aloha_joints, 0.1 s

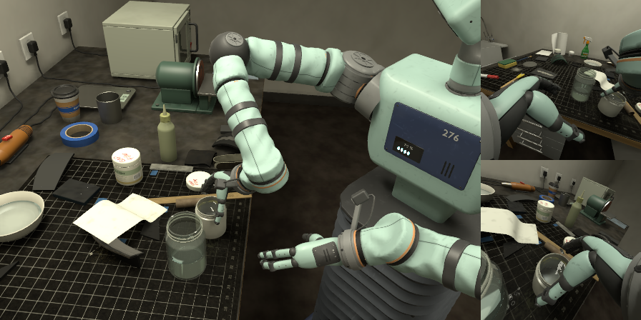R joints 100 59 -105 116 -149 128 -30, 452 -279 80, 39 -15 -91, -35 -94 0, 81, tips 13 -15 101, 18 93 102, 4 94 103. L joints 91 52 -90 121 34 -38 150, 446 -51 136, -11 -77 -62, -99 14 0, 81, tips 13 10 103, 18 -89 104, 4 -89 105. Torso joints 273. Camera 830 256 687, -53 -61 -59, -77 64 3
[1.581, 0.912, -1.574, 2.115, 0.595, -0.671, 2.620, 1.00, 0.013, 0.010, 0.103, 0.018, -0.089, 0.104, 0.004, -0.089, 0.105, 1.749, 1.022, -1.827, 2.028, -2.602, 2.232, -0.519, 1.00, 0.013, -0.015, 0.101, 0.018, 0.093, 0.102, 0.004, 0.094, 0.103, 0.273]

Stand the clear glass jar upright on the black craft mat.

[1.579, 0.912, -1.574, 2.115, 0.593, -0.671, 2.620, 0.99, 0.013, 0.011, 0.103, 0.018, -0.089, 0.105, 0.004, -0.089, 0.105, 1.745, 1.001, -1.868, 2.016, -2.576, 2.169, -0.461, 1.00, 0.013, -0.015, 0.101, 0.018, 0.093, 0.102, 0.004, 0.094, 0.103, 0.274]
